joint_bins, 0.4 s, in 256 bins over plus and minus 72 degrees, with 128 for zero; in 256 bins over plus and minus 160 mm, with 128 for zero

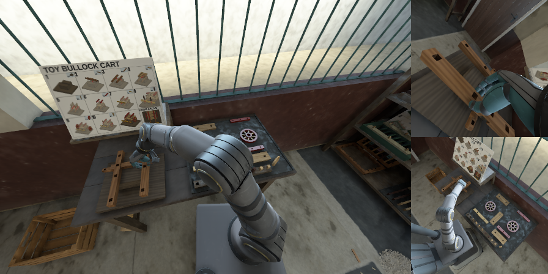R joints -56 26 -8 93 38 44 -75, 326 419 901, 8 -8 -99, -17 98 -9, 20, tips 13 24 104, 17 56 105, 3 56 105. Torso joints 479. Base. Camera 17 158 1447, 65 -2 -76, -3 -100 0

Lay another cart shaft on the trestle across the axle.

124 132 130 124 126 125 133 14 128 128 128 128 128 128 128 128 128 128 128 128 128
